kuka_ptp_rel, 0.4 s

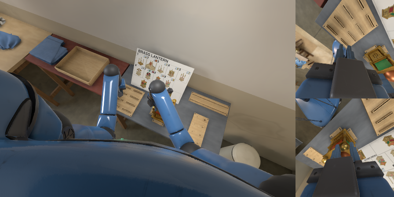R joints -39 13 93 0 -106 -102, 415 58 189, 0 0 -100, 63 78 0, 31. L joints 13 4 104 0 -108 12, 450 298 189, 0 0 -100, 42 -91 0, 13. Torso joints 823. Base. Camera 91 16 948, 43 12 -89, 26 -97 0

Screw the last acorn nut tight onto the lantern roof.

R: PTP_REL {A1 -0.05, A2 -0.10, A3 0.10, A4 -0.10, A5 0.12, A6 5.49}
R: GRIP(0.3)
L: PTP_REL {A1 0.02, A2 0.03, A3 -0.05, A4 0.01, A5 0.01, A6 -0.02}
